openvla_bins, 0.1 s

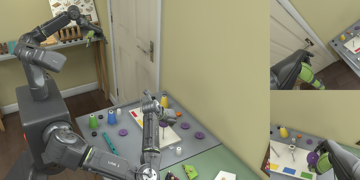R 145 160 1294, -8 59 81, 95 -20 25, 30, tips 17 15 124, 15 74 125, 6 45 63, -10 43 56, -22 42 51. L -219 -268 1527, 3 84 55, -90 26 -36, 72, tips 15 12 123, 15 -106 124, 6 -44 74, -10 -40 66, -21 -39 60. Base. Camera 978, -3 -84 -55

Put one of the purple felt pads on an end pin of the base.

128 133 131 127 126 128 39 128 128 128 128 128 128 128 128 128 128 128 128 128 128 128 128 128 128 128 128 128 191 128 128 128 128 128 128 128 128 128 128 128 128 128 128 128 128 128 128
